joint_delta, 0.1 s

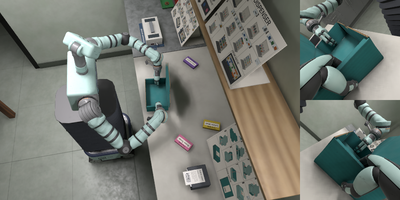R joints 33 38 -21 99 107 -86 -25, 467 -131 24, 2 21 -98, 14 97 21, 17, tips 13 29 103, 17 58 105, 4 59 105. L joints 60 44 -54 87 115 -78 -31, 495 92 20, 1 3 -100, 11 99 3, 3, tips 12 -32 103, 17 -48 104, 4 -49 103. Torso joints 219. Base. Camera 359 -894 1526, 4 49 -87, 99 -15 -4

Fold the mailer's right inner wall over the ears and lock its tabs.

R489497513497511507477483t502516494i500484495m500491497 L495497499493497501492497t503473486i499521489m500511494 B500500500
